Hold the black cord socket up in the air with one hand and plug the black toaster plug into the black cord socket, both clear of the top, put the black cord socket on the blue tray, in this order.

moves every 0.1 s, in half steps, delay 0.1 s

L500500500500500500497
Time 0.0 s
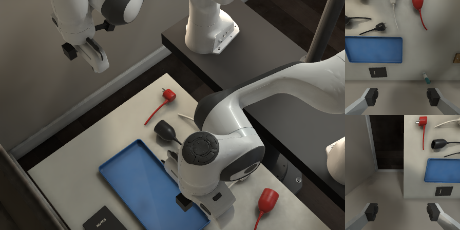C560 R433772451500600500564500424080e517701536 L509774345500600500565500424080e617704396

R508508497500492500500 L501508506500506500500
R521522493500480500497 L501522518502516498490
R540542486500464500500 L501540534501528494500
R556558480500448500494 L503558548503540492492
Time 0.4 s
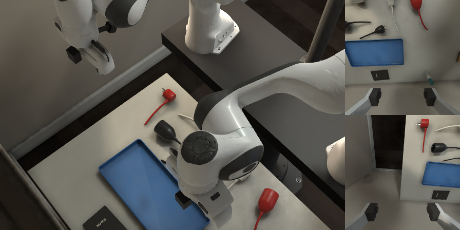C560 R437775450500600500573500431080e517701536 L509777348501600501558500418070e617704396

R571570474500438500500 L502570558503550492500
R577578473500430500500 L503578562503556492495
R581582472498426500500 L504582566503558492500
R583584470498426500500 L504584568503558490500
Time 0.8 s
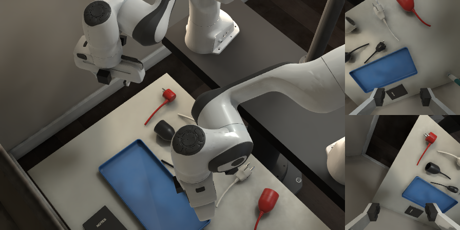C560 R453791444500600501597500476074e519701536 L510793361509600501520499402057e614705397

R583582470500428500500 L506582566501558490500
R581582470500428500497 L504582566499558490500
R581582472498428500497 L504582566497558490500
R577580473498430500500 L503580564497556492500
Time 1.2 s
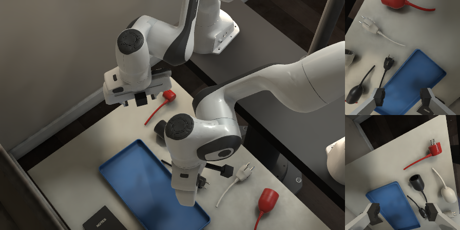C560 R471810437500600501594500534074e518701531 L511812376516599495474499403057e609707397

R567570476500442498500 L504570554499546494500
R554558482500456498500 L502558542499534494500
R536542487498470500500 L500542530499522496500
R521526491498484500500 L501526518500512498500
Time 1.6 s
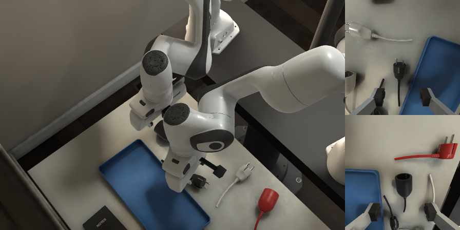C560 R485825433500600501572500570071e515703523 L511827387519597487444500417057e602710397

R510512497 L501510508
R502504500 L501504504500502500500
hold
hold
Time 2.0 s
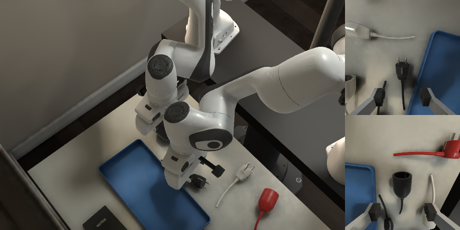C560 R487827432500600500569500573071e514704520 L511829389519597486440500420057e600711397

R498502500 L500502498500498500488
R500514500 L500514500
R500530498 L500530502
R500546498 L502546502
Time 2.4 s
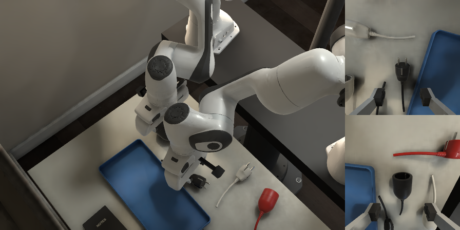C560 R487829432500600500569500572071e514704520 L511832389519597486441500419049e599712397

R502554500 L502554502
R502556500 L500556502
R500550500 L500550502
R500538500 L500538500
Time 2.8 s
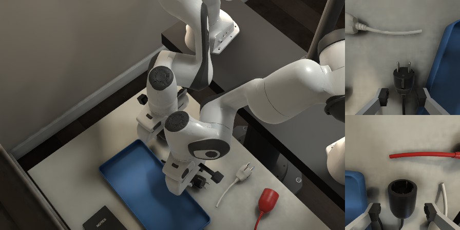C560 R487841432500600500569500572071e509708512 L511843390519597486441500419045e593716395

R502526502 L502526500
L500512500
R500504500
hold
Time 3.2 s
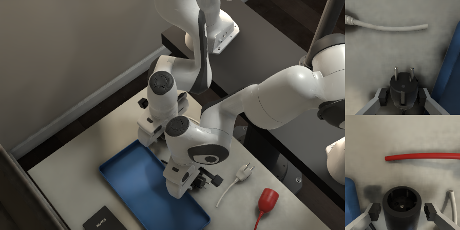C560 R487846432500600500569500572071e507711508 L512848389519597486441500419045e589719394

R500500500500500500460 L500500502500500500460
R500500500500500500460 L500500502500500500460
R500500500500500500460 L500500500500500500460
hold
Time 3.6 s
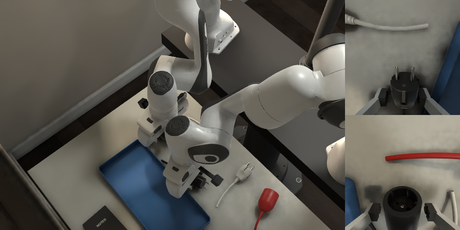C560 R487846432500600500569500572071e507711507 L512848390519597486441500419045e589718394

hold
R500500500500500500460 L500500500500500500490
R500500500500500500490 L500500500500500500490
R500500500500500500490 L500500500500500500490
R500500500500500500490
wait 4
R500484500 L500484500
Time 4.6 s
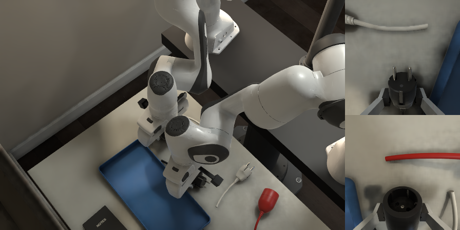C560 R487846432500600500569500572049e507711507 L512848390519597486441500419035e589718394

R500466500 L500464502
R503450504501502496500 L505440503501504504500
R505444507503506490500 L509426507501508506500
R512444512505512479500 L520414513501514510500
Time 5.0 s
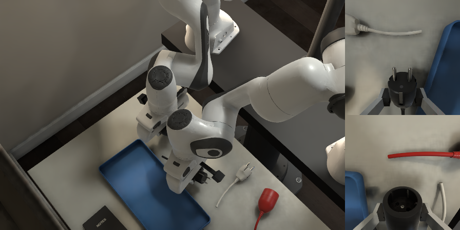C560 R487838432502600500570498571049e509708512 L512838390516598486439499421036e594715396

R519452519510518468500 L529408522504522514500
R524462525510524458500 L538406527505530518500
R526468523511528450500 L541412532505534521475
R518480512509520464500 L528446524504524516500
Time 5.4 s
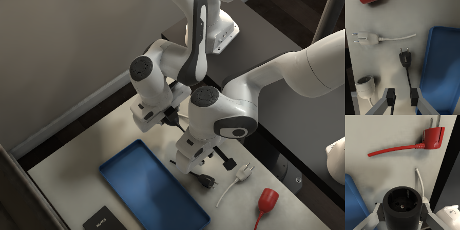C560 R492828437528596504577475559049e513704520 L519818395501599487425492434025e615704403

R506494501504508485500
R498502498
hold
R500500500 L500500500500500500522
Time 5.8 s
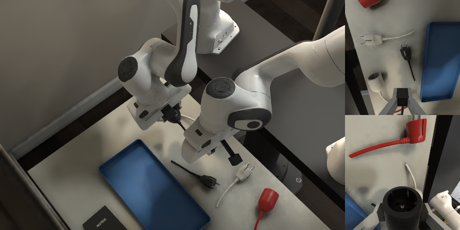C560 R493827438539592505577464554049e512705520 L522814397496599488421490439000e624701408

R495498505 L499508494497494494500
R486492512 L498522486492486487540
R476488518 L495536477489478479540
R473488520 L492544471486472472540
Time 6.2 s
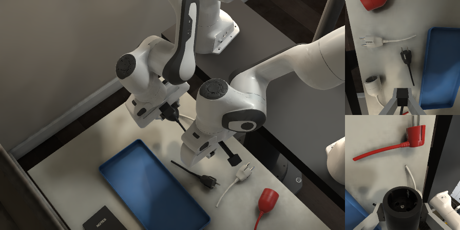C560 R491825439539592504577465553049e512704521 L521817395504599485425492434000e621702406

R475488520 L492546471486472472540
R480492517 L492546473488474475524
R487494510 L495536480491482481500
L497522490496492488500
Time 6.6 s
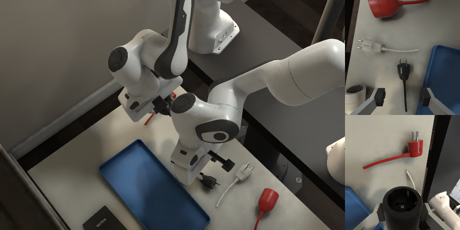C560 R486823443539592504577465553049e513703524 L520827389527594479440499420056e605708399

R500498502 L500508498497498496500
hold
R500500500
hold
L500500498
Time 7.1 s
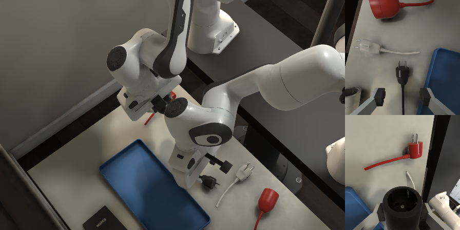C560 R486823444539592505577465553049e513703524 L520829388531593478442500419056e601710398

L498510500500498500500
L500524500
L500540500
L500552498500498500500
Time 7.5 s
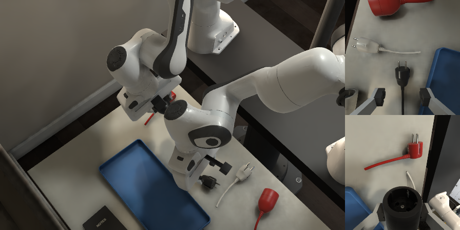C560 R486823444539592505577465553049e513703524 L519833388531592478443500418056e599711397

L500558500
L500556500
L500544500
L500530500
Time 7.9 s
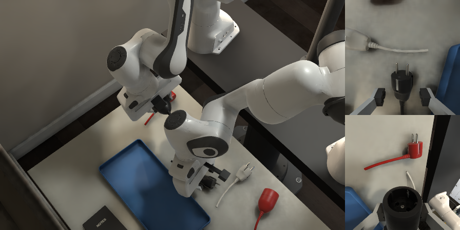C560 R486823444539592505577465553049e513703524 L519845388532592479443500417056e592716395

L500516500
hold
hold
L502500502500498500460
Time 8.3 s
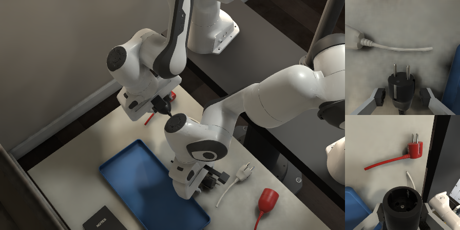C560 R486823444539592505577465553049e513703524 L519848388531592478443500418056e590718394

L500500500500498500460
L500500500500500500460
hold
L500500500500500500461
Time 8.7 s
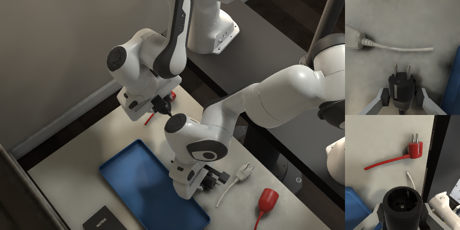C560 R486823444539592505577465553049e513703524 L519848388532592479444500417035e590718394

hold
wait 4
L500484500
L500468500500502500500
R500496498497502494500 L502452502499508504500
